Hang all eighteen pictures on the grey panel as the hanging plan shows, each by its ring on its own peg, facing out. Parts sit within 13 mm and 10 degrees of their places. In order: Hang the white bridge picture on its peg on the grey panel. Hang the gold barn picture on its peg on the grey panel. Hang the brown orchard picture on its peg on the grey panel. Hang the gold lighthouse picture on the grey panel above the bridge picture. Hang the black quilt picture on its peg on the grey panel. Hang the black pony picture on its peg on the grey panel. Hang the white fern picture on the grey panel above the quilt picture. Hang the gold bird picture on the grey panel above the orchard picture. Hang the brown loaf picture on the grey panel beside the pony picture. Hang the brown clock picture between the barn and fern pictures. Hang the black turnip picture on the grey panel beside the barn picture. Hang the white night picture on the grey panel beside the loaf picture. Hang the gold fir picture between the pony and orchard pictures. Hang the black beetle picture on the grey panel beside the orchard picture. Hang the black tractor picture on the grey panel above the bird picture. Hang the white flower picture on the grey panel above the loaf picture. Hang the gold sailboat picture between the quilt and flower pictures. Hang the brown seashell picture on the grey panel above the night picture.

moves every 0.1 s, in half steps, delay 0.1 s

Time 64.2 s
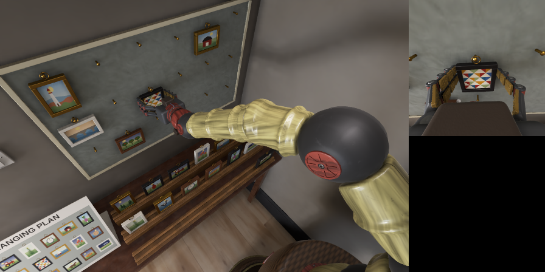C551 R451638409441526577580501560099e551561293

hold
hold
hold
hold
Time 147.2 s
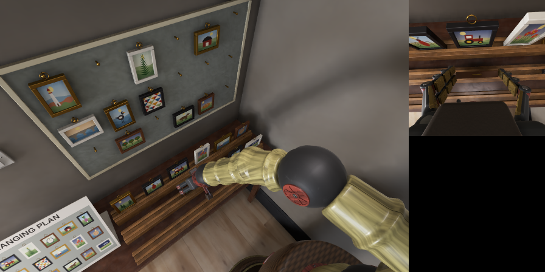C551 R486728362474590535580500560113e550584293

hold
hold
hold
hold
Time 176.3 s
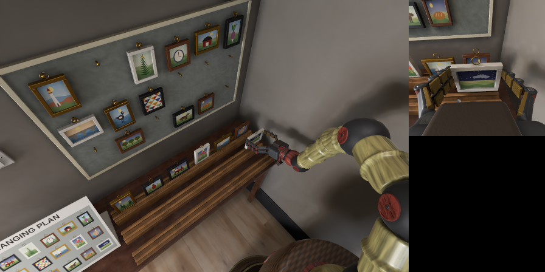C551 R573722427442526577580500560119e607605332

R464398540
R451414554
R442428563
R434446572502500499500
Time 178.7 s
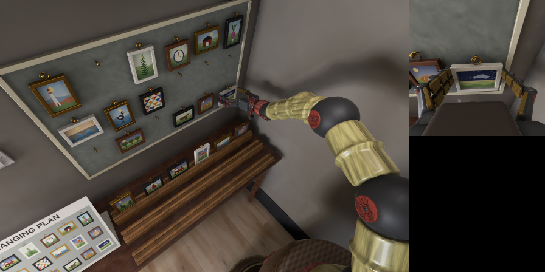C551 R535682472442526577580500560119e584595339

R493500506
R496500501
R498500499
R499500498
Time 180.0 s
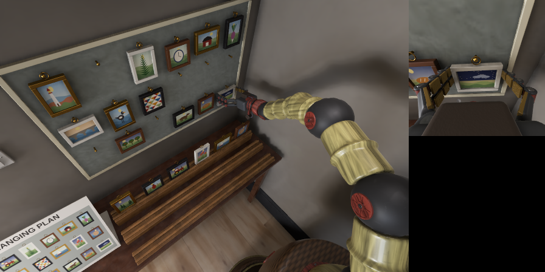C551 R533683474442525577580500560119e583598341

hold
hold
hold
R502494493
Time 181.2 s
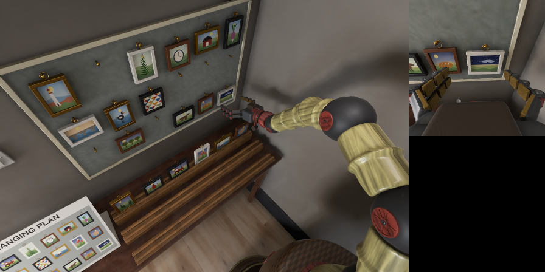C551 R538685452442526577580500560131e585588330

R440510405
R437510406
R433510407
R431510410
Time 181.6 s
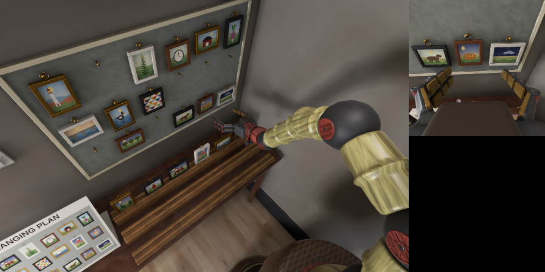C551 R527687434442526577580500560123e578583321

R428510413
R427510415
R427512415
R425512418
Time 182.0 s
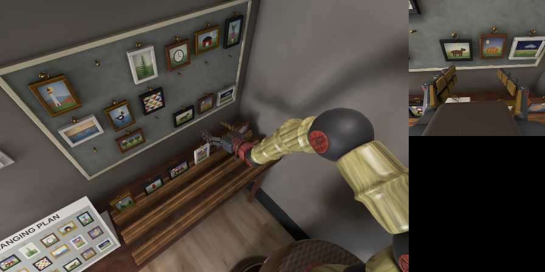C551 R511690413442526577580500560106e569581313

R426512420
R426512420
R426512420
R422510421
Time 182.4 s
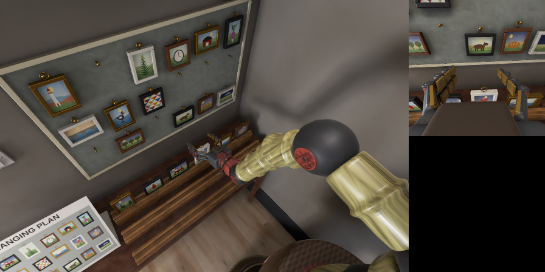C551 R495694396442526577580500560106e558581305

R423514423499500498500
R425514422
R423514425500498500500
R423514425
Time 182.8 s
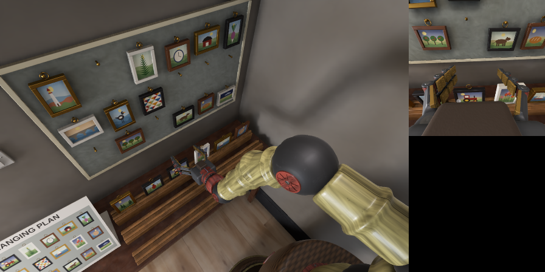C551 R478697379443526578580500559106e546583297

R424514427
R422512427
R423516425
R421516425
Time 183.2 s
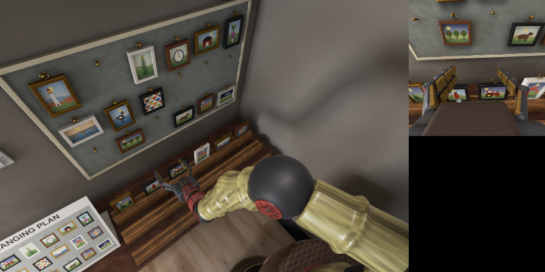C551 R461701364442526577580500560106e535587288

R422516427
R423514429
R423516429
R423518429
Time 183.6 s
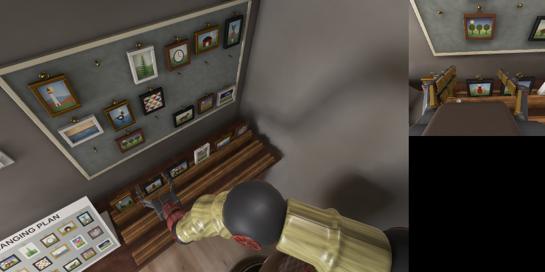C551 R443705348442526577580500560106e523592278

R423520429
R431520435
R440516445
R456510459
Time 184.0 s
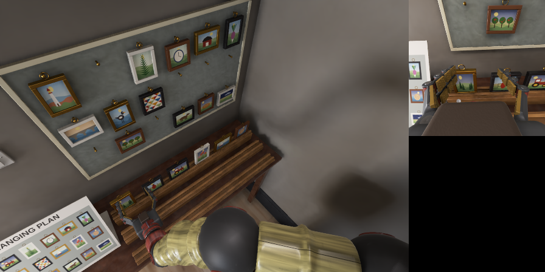C551 R427710333442526577580500560106e513599269

R474506474
R488500487
Re501516496
hold
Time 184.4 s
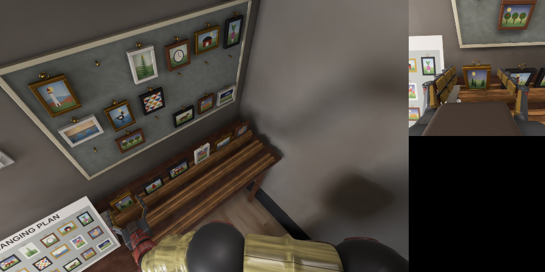C551 R419713327442526577580500560106e509603265

hold
R502496499
hold
hold
R504496501
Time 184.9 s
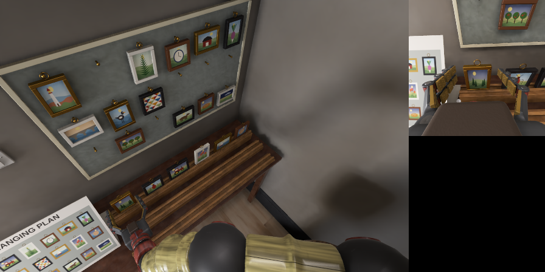C551 R419713326442526577580500560106e510603264

hold
R504496501
hold
hold
R498504507
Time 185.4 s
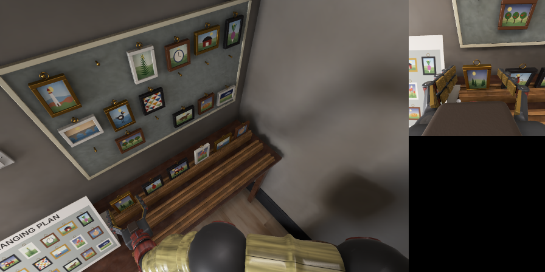C551 R419713327442526577580500560106e510603265

R494516514
R487526525502500499500
R481528529
R481520527
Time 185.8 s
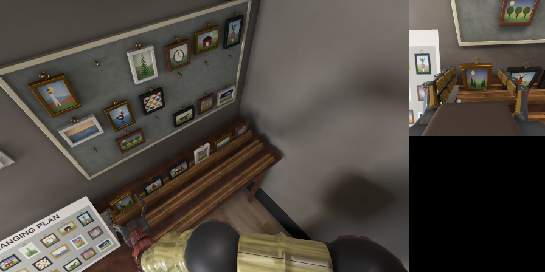C551 R417717331442526577580499560106e508607267

R487512520498500501472
R495502512
R499496504
R501494502
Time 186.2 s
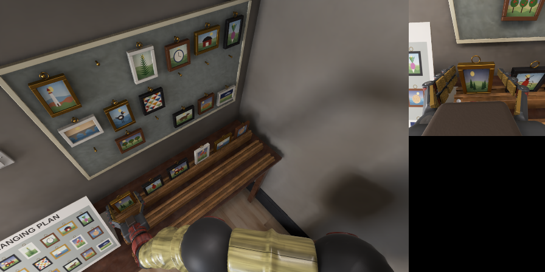C551 R414720335442526577580500560106e506612269

hold
hold
hold
hold
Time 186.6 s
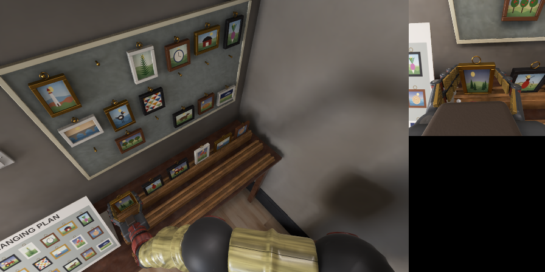C551 R414720335442526577580500560089e506612270

hold
R502484499
R504468499
R502440499
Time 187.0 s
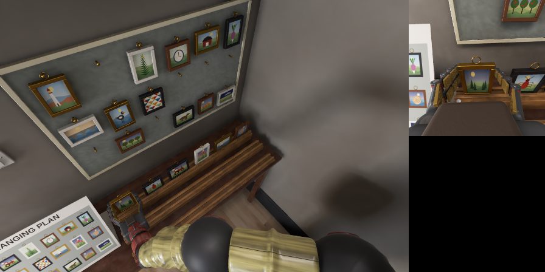C551 R414719335442526577580500560089e506611270

R505420503
R510400512
R518394524e539434505
R527398542
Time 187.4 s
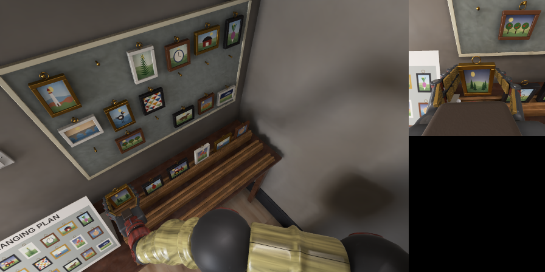C551 R415702336442527577580500561089e511599269

R539410559
R547428574
R552444583
R557462587
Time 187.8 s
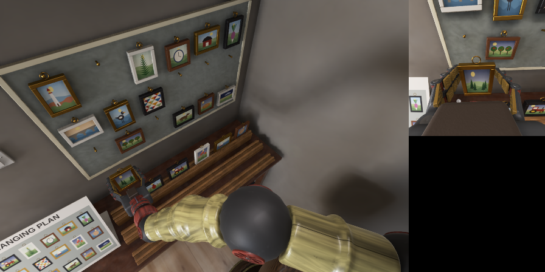C551 R423685349442527577580500560089e522585274

R560472589502502501500
R562484590
R561490592
R561496592
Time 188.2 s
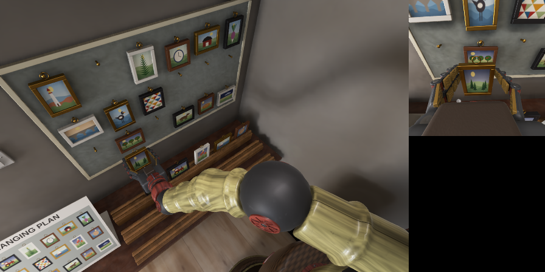C551 R435681369442526577580500560089e531580283

R563502592
R563506592
R560510589
R552510576
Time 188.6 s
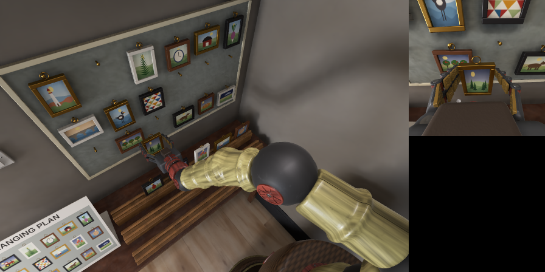C551 R446682386442526577580500560089e537582293

R543506560
R531504541
R520500525
R512498511
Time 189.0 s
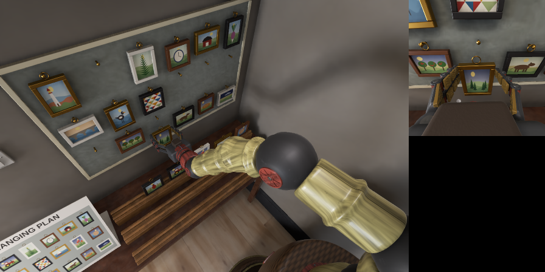C551 R455685401442526577580500560089e541585301

hold
hold
hold
R499486502
R498476507
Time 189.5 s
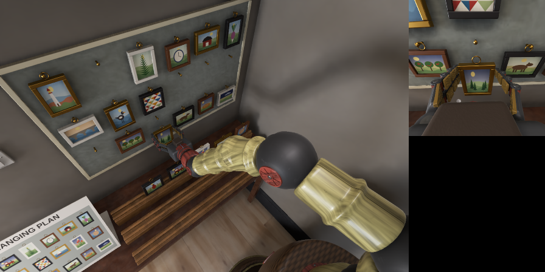C551 R456685402442525578580499560089e542585302

R495464510
R493462511
R491466513
R492478515
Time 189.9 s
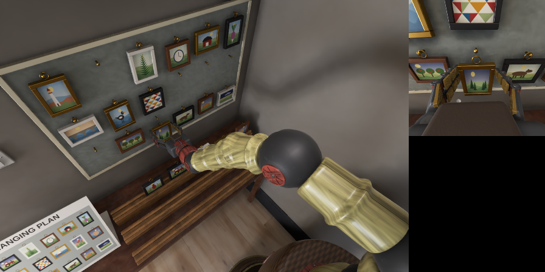C551 R454679404442525578580499560089e542582301

R491488517
R491496517
R492498515
R495500510
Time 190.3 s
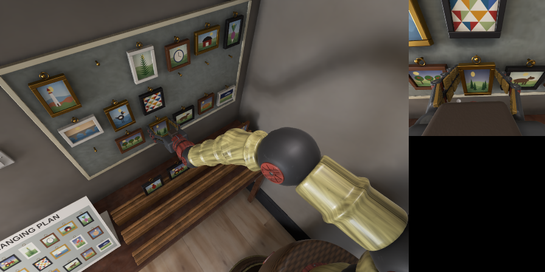C551 R451677407442526578580499560089e542583302

R499500504
R502502501
hold
hold
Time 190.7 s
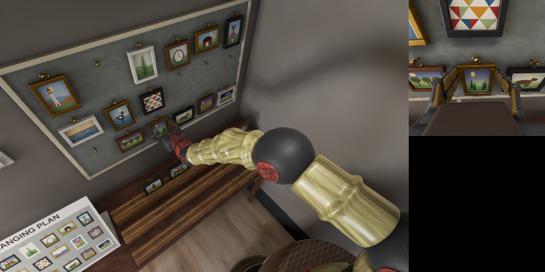C551 R450678409442526578580499560089e541584303

R504498499498500501500
hold
hold
R502498499500500500512
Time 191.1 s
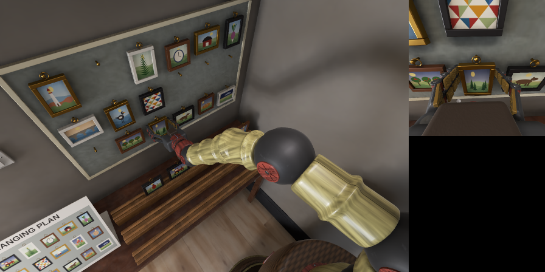C551 R450678409442526578580500560089e541584303

hold
hold
hold
hold
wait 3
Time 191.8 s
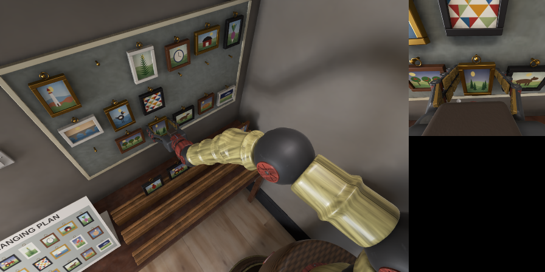C551 R450678409442526578580500560090e541584303

hold
hold
R506494498
R512496490
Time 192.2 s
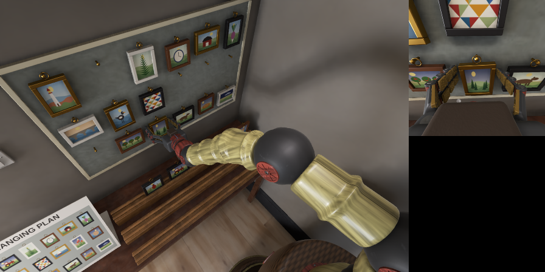C551 R450678409442526577580500560101e541584303

R519496480
R530496460
R539498440
R540512417
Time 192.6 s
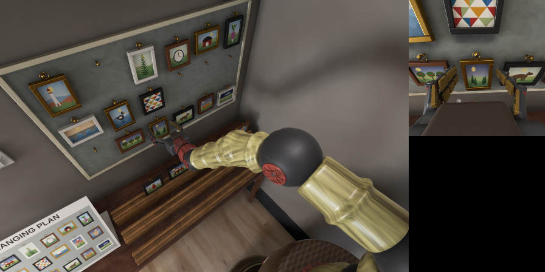C551 R455678402442526577580500560101e543582301

R530524405500500500515
R517538403
R506546407
R498554409
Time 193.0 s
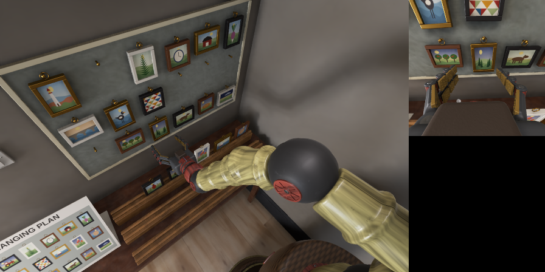C551 R460685383442526577580500560103e544579293

R492558411
R486562412
R480564418
R476570426
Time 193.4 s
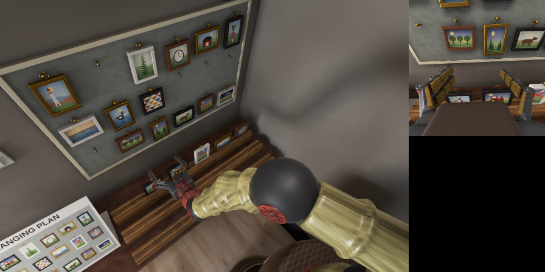C551 R457698364443526578580500560116e537585287

R472570435
R472562448
R477552463500498500500
R485536477
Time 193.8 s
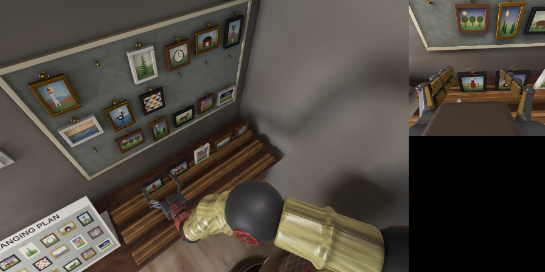C551 R451713351443526578580500559116e526596282

R492522488
Re497520497
R501500498
hold
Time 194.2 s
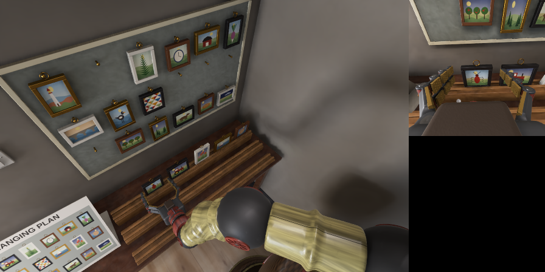C551 R449718349442526577580500560116e523602281

hold
R496506507
R490516515
R485528525
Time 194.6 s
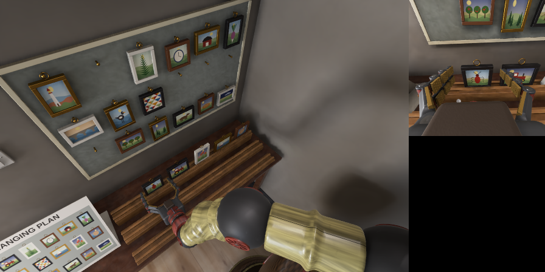C551 R448719350442526577580500560116e523603281

R480530531
R483524528
R487512520500500500472
R493502512
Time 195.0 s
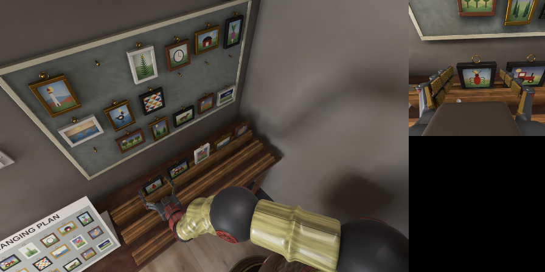C551 R443725356442526577580500560116e520610285

hold
R501494502
hold
hold
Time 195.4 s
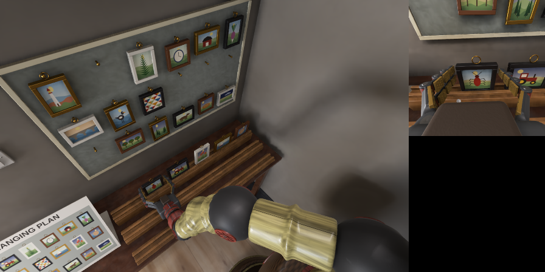C551 R442725357442526577580500560107e519611286

hold
hold
hold
R504486499
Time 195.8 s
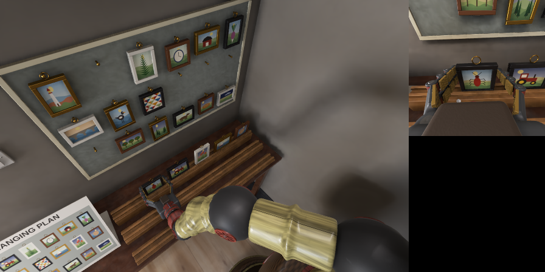C551 R442725357442526577580500560099e519611286

R502472499
R500448500
R498428501
R482412501
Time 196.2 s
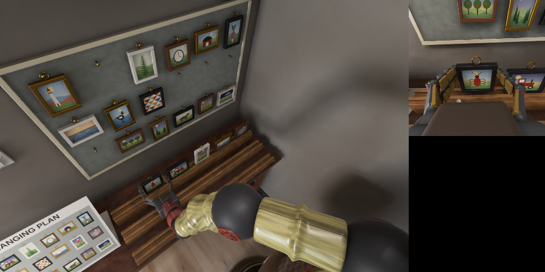C551 R442719357442526577580500560099e520607285

R461408503
R441416505
R426426505
R414436505
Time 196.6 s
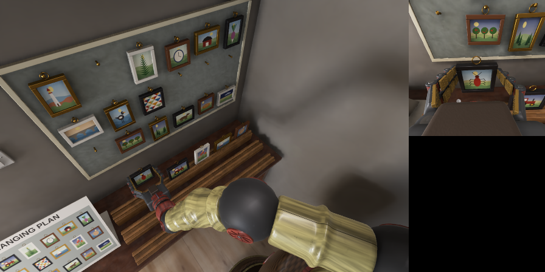C551 R432701358442526577580500560099e523595282

R409446504
R409454504
R412460505501498502500
R424468504
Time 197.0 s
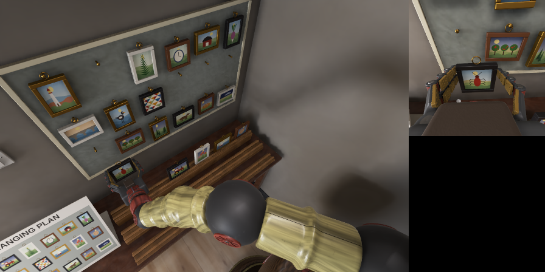C551 R412691359443526578580500560099e517593280

R440476501
R461482501
R477486501
R492492500
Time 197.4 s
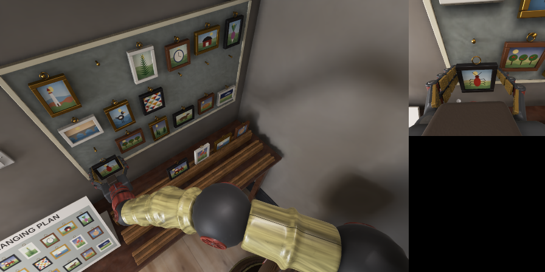C551 R400687360442526577580500560099e512596280

hold
hold
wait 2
R501486502
R500474506
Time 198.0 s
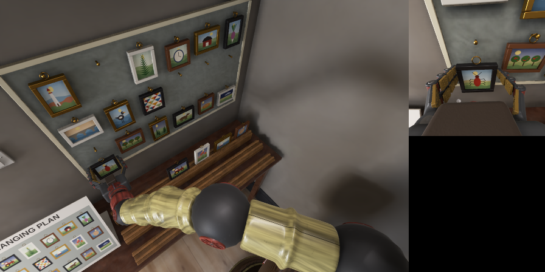C551 R399687360442526577580500560099e511596280

R497464511
R495460512
R493466512
R492478515
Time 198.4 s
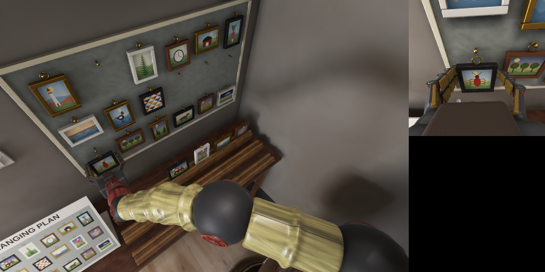C551 R398681362442526577580500560099e512593281

R491490517
R489494518
R493498512
R497500509
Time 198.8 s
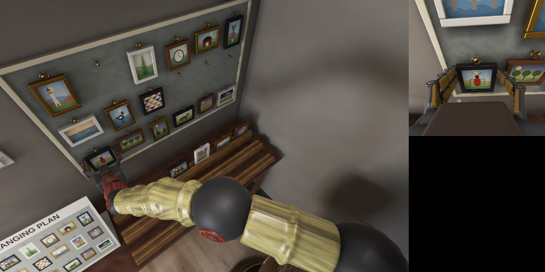C551 R395679365442526577580500560099e511594282

R499498504
R502500501
R504500499
hold
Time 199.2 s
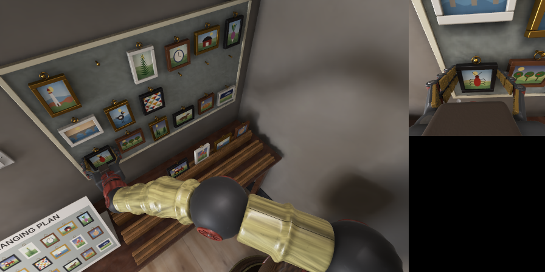C551 R394680367442526577580500560099e510595283

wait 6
R504496499500500500512
hold
hold
hold
hold
hold
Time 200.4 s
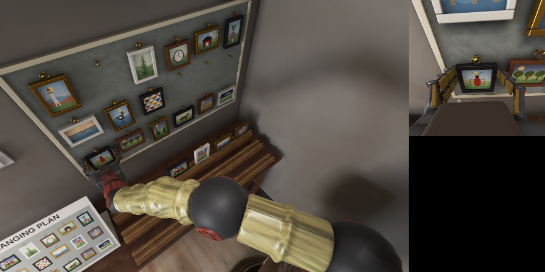C551 R394680367442526577580500560101e510595283

hold
hold
R509496495
R515496487
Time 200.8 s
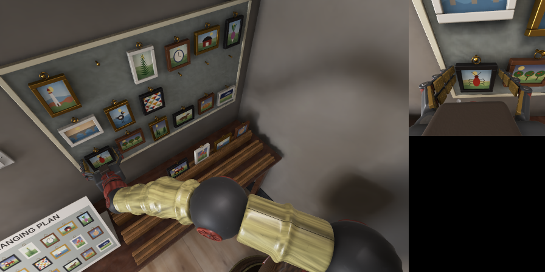C551 R394680367442526577580500560111e510595283

R526494469
R541494450
R564502441
R582512444
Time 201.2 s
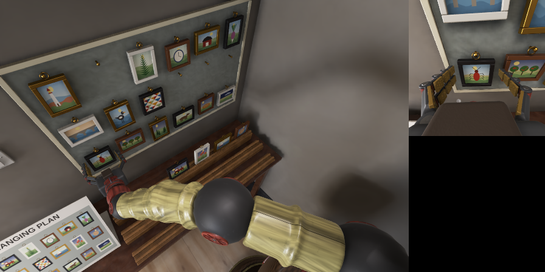C551 R399680360442526577580500561111e513591280

R594524457500502500521
R600532472
R603540488
R602544499
